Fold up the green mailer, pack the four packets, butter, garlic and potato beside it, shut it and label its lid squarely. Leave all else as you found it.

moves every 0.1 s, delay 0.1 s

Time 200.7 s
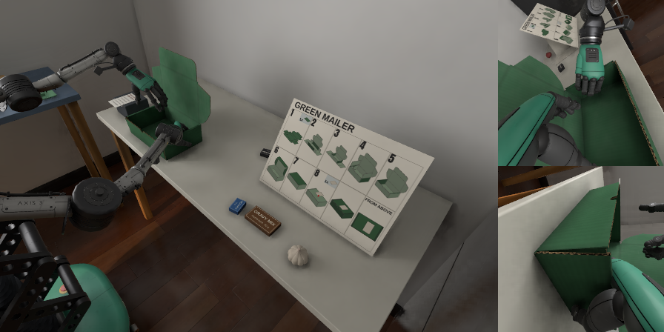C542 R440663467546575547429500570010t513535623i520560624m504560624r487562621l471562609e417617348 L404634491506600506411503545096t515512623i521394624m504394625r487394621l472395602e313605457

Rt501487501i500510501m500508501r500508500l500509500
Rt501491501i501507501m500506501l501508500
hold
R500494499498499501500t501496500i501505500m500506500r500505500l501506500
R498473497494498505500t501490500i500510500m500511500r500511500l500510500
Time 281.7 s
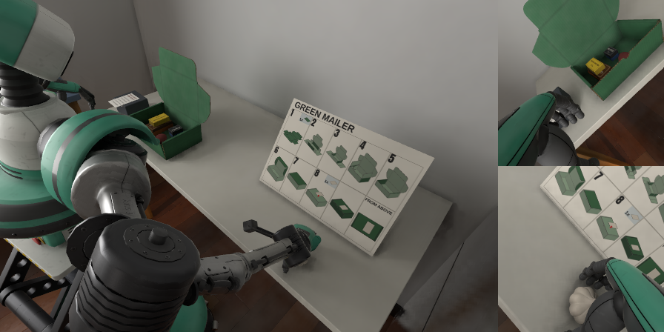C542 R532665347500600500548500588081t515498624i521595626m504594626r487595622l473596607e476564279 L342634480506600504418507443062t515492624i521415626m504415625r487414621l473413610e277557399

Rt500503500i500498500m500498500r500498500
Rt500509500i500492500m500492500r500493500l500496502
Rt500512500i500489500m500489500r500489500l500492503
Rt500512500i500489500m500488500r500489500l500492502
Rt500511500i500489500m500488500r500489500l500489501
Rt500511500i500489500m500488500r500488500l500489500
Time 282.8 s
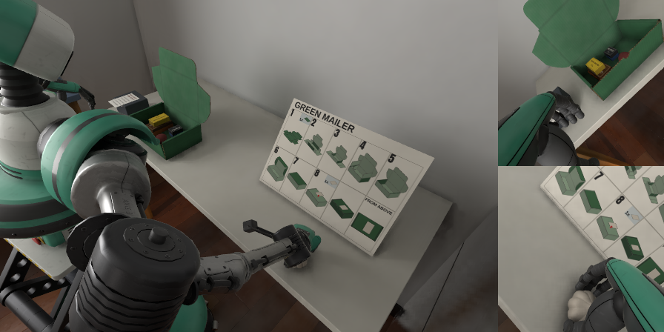C542 R532665347500600500547500588045t516515624i521572625m504577625r487573621l473573609e476563279 L342634480506600504418507443062t515492624i521415626m504415625r487414621l473413610e277557399

Rt500517497m500494499r501498500
Rt499517497i499493499m500491499l500497500
Rr500496499
R500496500
R500478500m501491498e490489498
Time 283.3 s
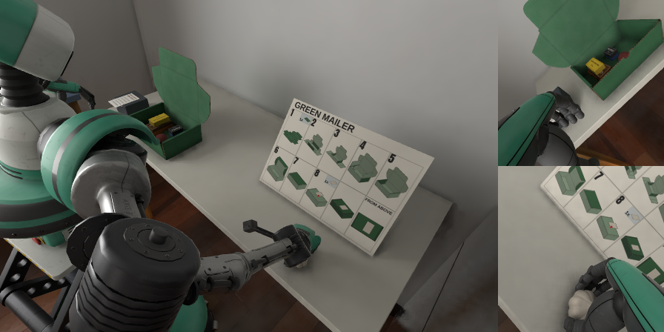C542 R532665347500600500547500588042t517516624i521570625m503577626r487573622l473570609e476563279 L342634480506600504418507443062t515492624i521415626m504415625r487414621l473413610e277557399

R499461499e481483496
R499469499
R499488500
hold
hold
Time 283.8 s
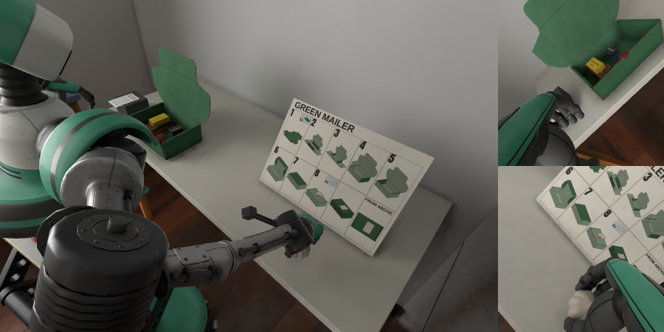C542 R531654347500600500548500588042t516516624i521570625m504577626r487573622l473570609e470558278 L341634480506600504418507443062t515492624i521415626m504415625r487414621l473413610e277557399

hold
Rt498517497i500494499
R491497514498496503500
R477494538495489508500
R465492557493486510500
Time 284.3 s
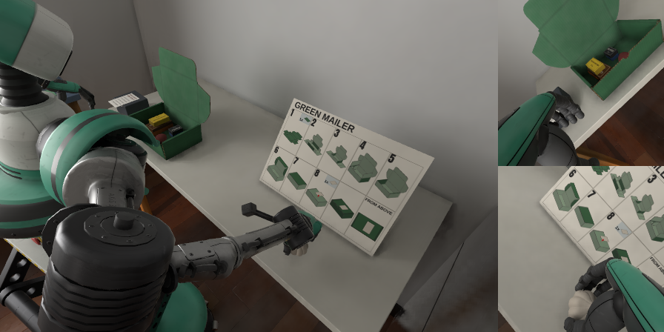C542 R527653354495600497541505591042t516516624i521570625m504577626r487573622l473570609e475556281 L341634479506600504418507443062t515492624i521415626m504415625r487414621l473413610e277557399

R459493562492488509500
R455493561492492506500
R453493559492496504500
R452492558493499503500
R452492558494501501500e541539528
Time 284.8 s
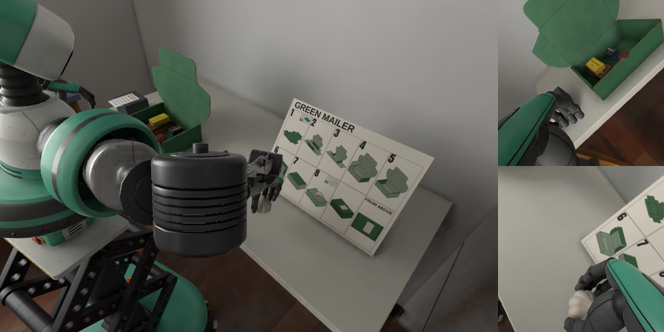C542 R503649384486597480527524593042t516516624i521570625m504577626r487573622l473570609e494554299 L342634480506600504418507443062t515492624i521415626m504415625r487414621l473413610e277557399

R457493553496503499500e540559526
R465493545499504498500
R470494538499505498500
R469494537499505499500e516590544
R465493542499505498500t497517497r501497499e509580562
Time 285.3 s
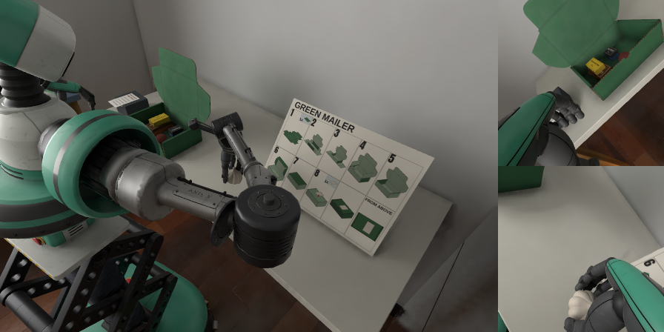C542 R484646408486596476535527590042t516516624i521570625m504577626r487573622l473570609e510593316 L342634479506600504418507443062t515492624i521415626m504415625r487414621l473413610e277557399

R459492548500504497500e501563579
R455492553500503496500e492550588
R453491556502503496500e483536590
R452489557504502496500e477521585
R452490556505501496500e472510577
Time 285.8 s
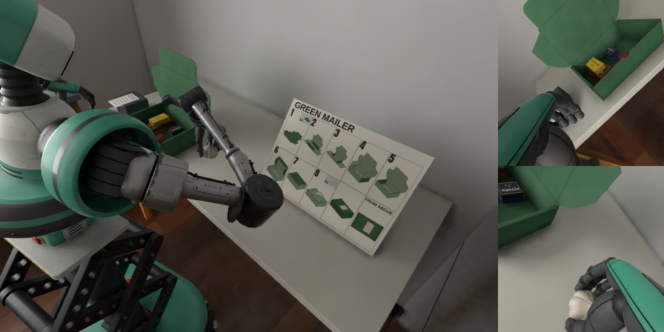C542 R461641435491597479542523588042t514516624i521569625m504577626r487574621l473570609e504617359 L342634480506600504418507443062t515492624i521415626m504415625r487414621l473413610e277557399

R454490557506500496500
R454492557508499496500t500517497
R455496557509498496500
R457503556510497496500
R464517548510497497500
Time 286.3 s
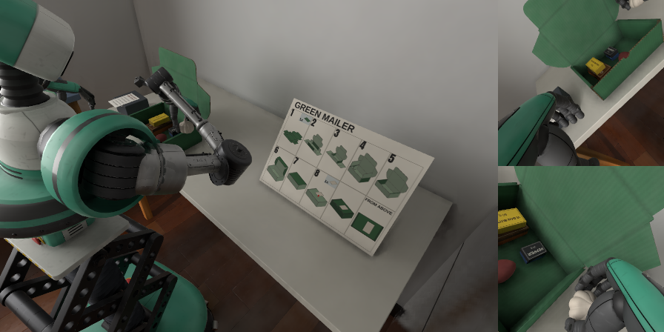C542 R437638466498600492542508590042t515516624i521569625m504577626r487574621l473570609e485617390 L342634480506600504418507443062t515492624i521415626m504415625r487414621l473413610e277557399

R473532536508497498500e478506514
R485545520505498499500e488512500
R495550508503499500500e495516492
R500546501e499516489
R502537499
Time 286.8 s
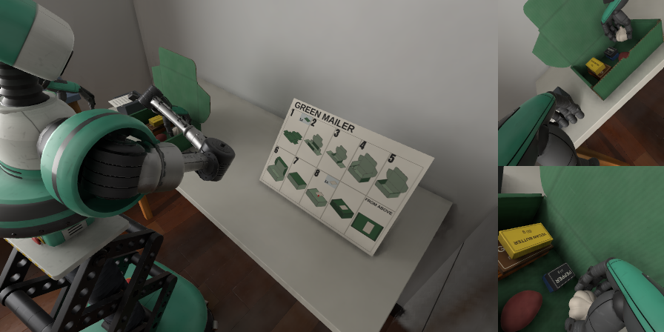C542 R429659476500600500540500592042t515516624i521569625m504577626r487574621l473570609e478622391 L342634480506600504418507443062t515492624i521415626m504415625r487414621l473413610e277557399

R501521499
hold
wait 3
Rt500513498i500496499m500494499r501498500
Rt500504500i500499500m500498500r500499500
Rt500499500i500501500m500501500r500501500l500501500
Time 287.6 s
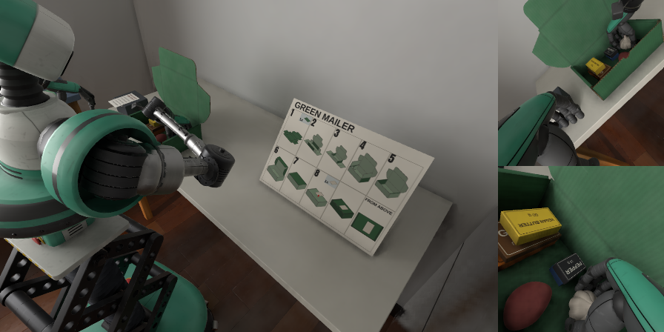C542 R429664476500600500540500592042t515516624i521570625m504577626r487574622l473570609e478624390 L342634480506600504418507443062t515492624i521415626m504415625r487414621l473413610e277557399

Rt500499500i500501500m500501500r500501500l500502500
Rt500499500i500502500m500502500r500502500l500503500
Rt500498500i500503500m500502500r500503500l500503500
Rm500502500
Rm500501500
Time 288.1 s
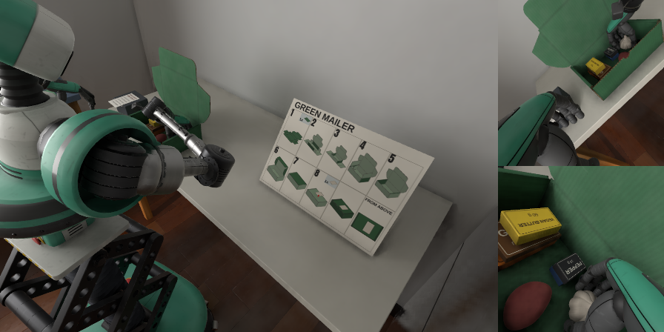C542 R429664476500600500540500592049t515513624i521573625m504580626r487577622l473573609e478624390 L342634480506600504418507443062t515492624i521415626m504415625r487414621l473413610e277557399

R500496500t500501500i500505500m500499499r500502500l500506500
R500477500t500502500l500508500
R500457499 L501499500
R501449496500499500500m500499500 L506498500500502500500
R504452492500497500500t500501500e510482505 L515496500500504500500
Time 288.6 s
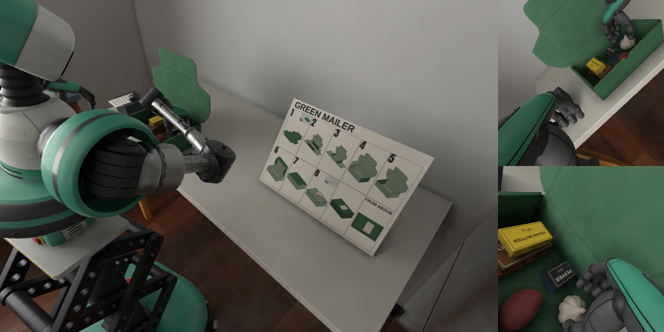C542 R430650475500600500539500592049t515514624i521578625m504579625r487579622l473581609e479620392 L343634480506600504418507444062t515492624i521415626m504415625r487414621l473413610e277557400

R508460484501494500500 L529492501500507500500
R513467477501491499500 L541489501500509500500
R518474472501489499500 L552487501500512500500
R523478470501488500500t500498500i500503500m500503500r500503500l500503500 L558486502500513499500
R531482469501487501500t500493500i500507500m500507500r500507500l500504500 L560487502500514499500
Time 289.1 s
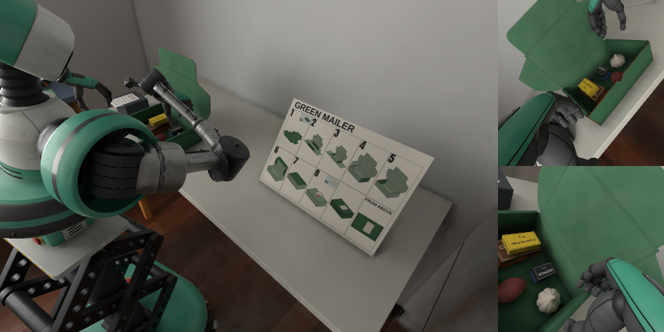C542 R437633464501600503524497597049t515515624i521579625m504579625r487580622l473582609e491615384 L365628480507600503409507459062t515492624i521415626m504415625r487414621l473413610e279561417

R539484471501485501500i500507500e536493453 L560489502500514499500
R548487473502484501500l500503500e536489444 L560492502501514499500
R555489474502484502500l500503500 L559494503501513499500
R558490475501483502500 L558496503500513499500
R560490476501483502500 L558496502500513499500
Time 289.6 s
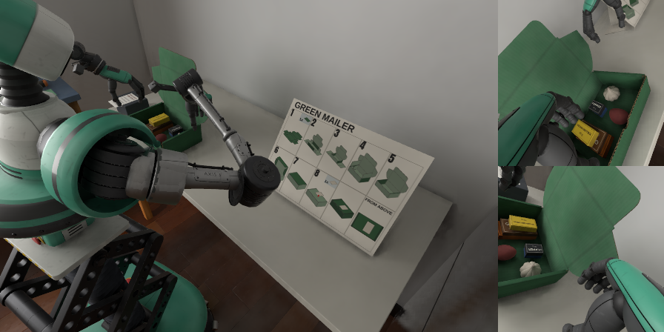C542 R462626450497600506495494600062t515508624i521585625m504585625r487586622l473588609e508610356 L396624482508600501402508483062t515492624i521415626m504415625r487414621l473413610e292592446

R560490476502483502500 L559496502501513499500
R557490477502484502500 L556496501501513499500e558527531
R536493485501490502500 L536497500
R514498495 L513499499501503499500
R500500500
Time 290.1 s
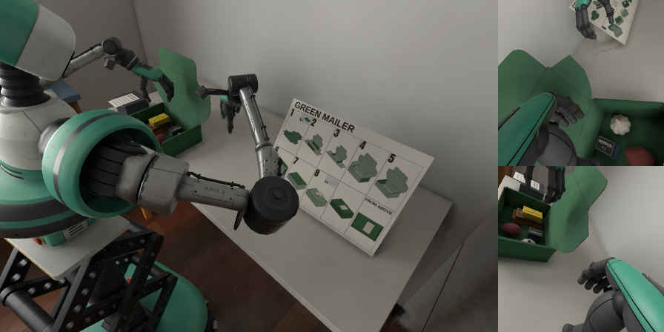C542 R484623441492599507474491596062t515508624i521585625m504585625r487586622l473588609e512603337 L418623483508600500400508500062t515492624i521415626m504415625r487414621l473413610e315605459

L497500500
L499499500500500500500
hold
hold
R500500499
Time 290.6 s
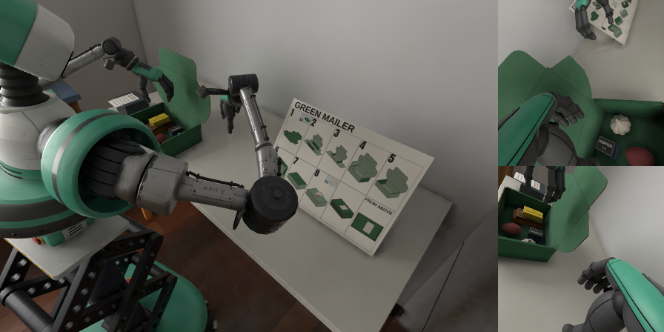C542 R484623441492599507475491596062t515508624i521585625m504585625r487586622l473588609e512603337 L417623483509600500400509500062t515492624i521415626m504415625r487414621l473413610e314605459

L499500500
hold
hold
hold
R500500500 B499502500
B497507497
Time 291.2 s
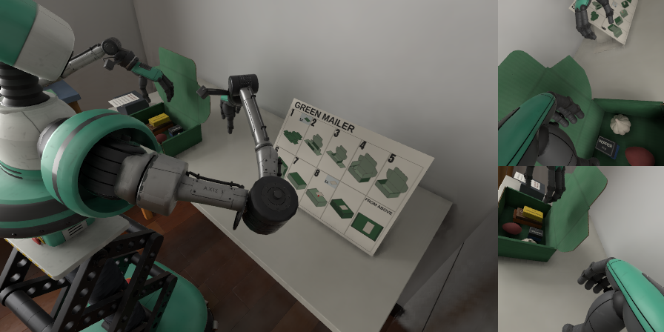C542 R484623441492599507475491596062t515508624i521585625m504585625r487586622l473588609e512603337 L417623483509600500400509500062t515492624i521415626m504415625r487414621l473413610e314605459

B495514494
B492521490
B490528487
B487535484
B485541481
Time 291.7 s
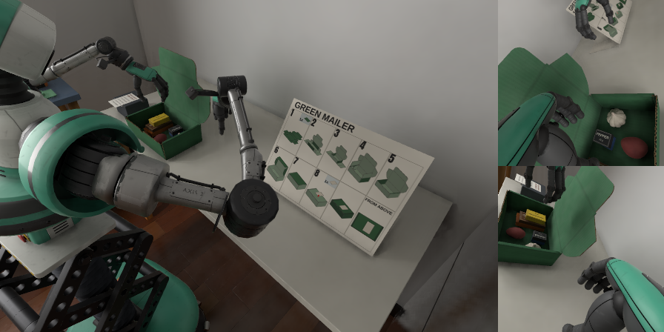C542 R474623440493599507479491597062t515508624i521585625m504585625r487586622l473588609e498603334 L409623484509600500400509504062t515492624i521415626m504415625r487414621l473413610e305605464

B484545479
B483548478
B482551477
B481553476
B481553475
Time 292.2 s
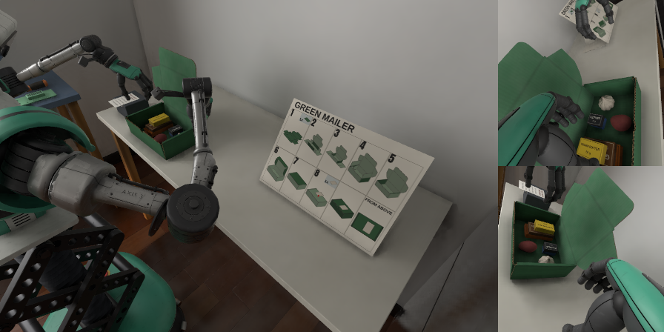C542 R454623438493599508487491599062t515508624i521585625m504585625r487586622l473588609e469603331 L393623487509600499401509512062t515492624i521415626m504415625r487414621l473413610e288605476

B481551476
B483549477
B484546479
B485542481
B486536483
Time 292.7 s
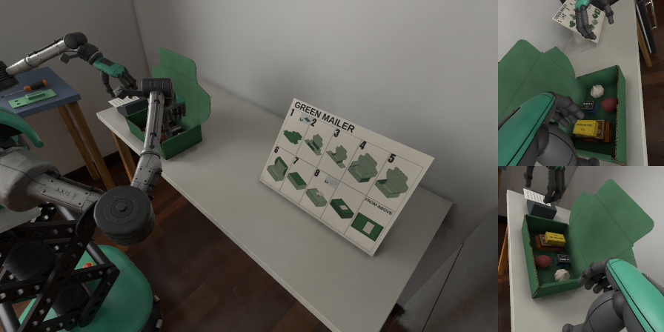C542 R434623438494599508495491599062t515508624i521585625m504585625r487586622l473588609e440603329 L377623492509600498402509520062t515492624i521415626m504415625r487414621l473413610e271605489

B489530486
B491523489
B494516493
B497509496
hold
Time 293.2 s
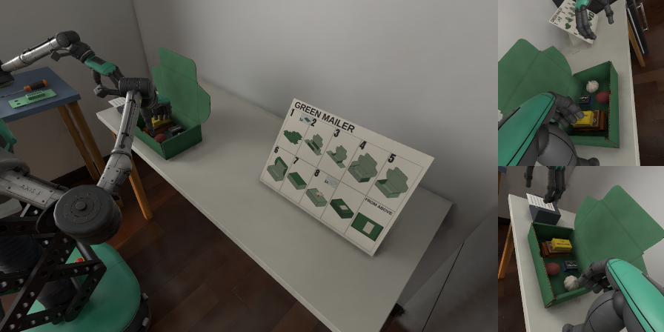C542 R425622438495599509498491600062t515508624i521585625m504585625r487586622l473588609e428603330 L370623494509600498403509523062t515492624i521415626m504415625r487414621l473413610e264605495

hold
hold
hold
hold
hold
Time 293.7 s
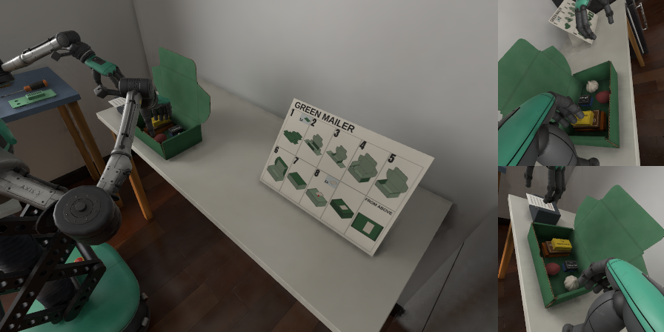C542 R425623438494599509498491600062t515508624i521585625m504585625r487586622l473588609e427603330 L370623494509600498403509524062t515492624i521415626m504415625r487414621l473413610e264605495

hold
R504497501500501500500t500501500i500499500m500499500r500499500l500501500 L501497503499498500500t500499500r500501500l500498499
R520484508501508503500t500506500i500494500m500495500r500495500l500496500 L505484521496486499500t500495500i500504500m500505500r500505500l499502499
R537471516502515505500l500494500 L509469541493473499500l499507499
R546466521502518507500i500495500m500495500r500495500l500495500 L513464550491468498500t500495500i500504500m500505500r500505500
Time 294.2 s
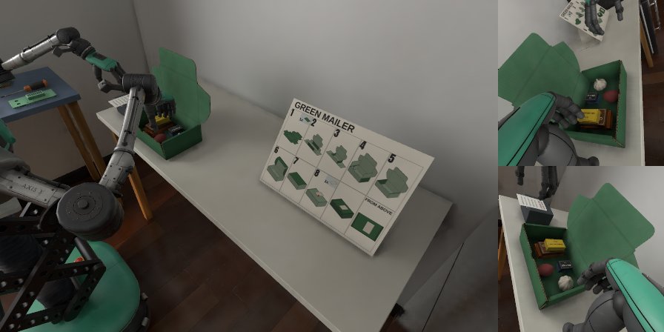C542 R433616441492599511509490599054t515512624i521581625m504581625r487582622l473584610e429603334 L372617502510599494401510504055t515488624i521418626m504418625r487418621l473417610e266603496

R546468524502519507500t500504500i500496500m500495500r500495500l499497499 L517466549490467498500t500496500i500505500m500505500r500505500
R542473530502521507500i500498500m500499500l500497500 L523472544490468498500t499500500i500501500m500501500
R536480535501522508500t501515498i500492499m500496499 L530478539490470499500t500490499i500505499m500503499
R530489543501522509500t500501500i500499500m500499500 L539487534490473499500t500499500i500502500m500501500
R526495549501523509500t500510498i500494499m500496499 L547495529490474499500t501493500i500504500m500503500
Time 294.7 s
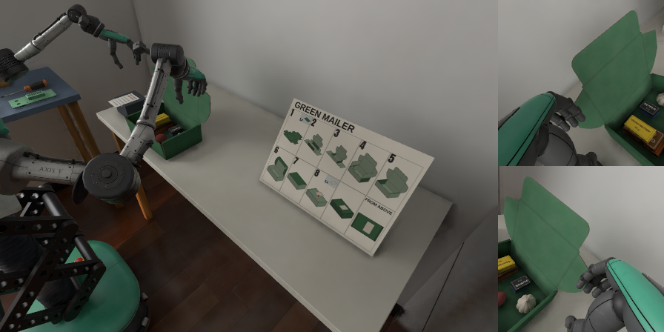C542 R453604458482597517546493589037t516523624i521574625m504576625r487577622l473580609e431599357 L386603524518597483414507450043t515481624i521423625m504423625r487422621l472420609e284598499

R523500553501524510500t499494501i500503501m500501501 L552500525491475499500t500502500i501500500m500500501
R520502551501523509500 L550501522491477499500t500502500
R512502532501515505500 L532501513495485499500i500499500m500499500
R504500512
hold
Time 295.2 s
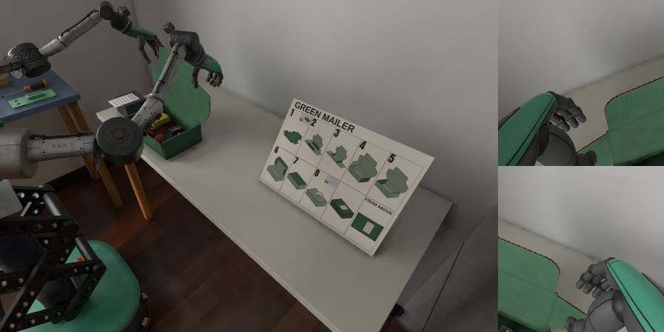C542 R461605478475594524570501571045t515517625i521576626m504577626r487577622l473580610e428594376 L405604533525594477434500425045t515483624i521423625m504423625r487422621l472420609e304593496

hold
hold
hold
L502501501
R501500500
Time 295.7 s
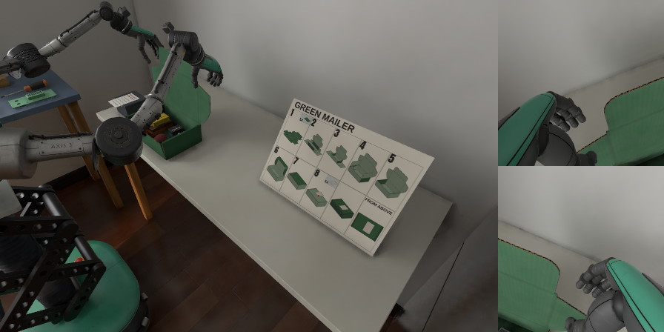C542 R461605478476594524571500571045t515517625i521576626m504577626r487577622l473580610e428595376 L405604533526594478434500425045t515483624i521423625m504423625r487422621l472420609e304593496

R500499500
hold
hold
hold
R499516499t500502500i500498500m500498500r500496500l500496500e501506494 L499516499t500499500i500501500m500501500r500505500l500505500e493506501
R498532499t501510499i500494499m500496499r500493500l500493500e501514489 L498531498t501491499i500505500m500502500r500506500l500506500
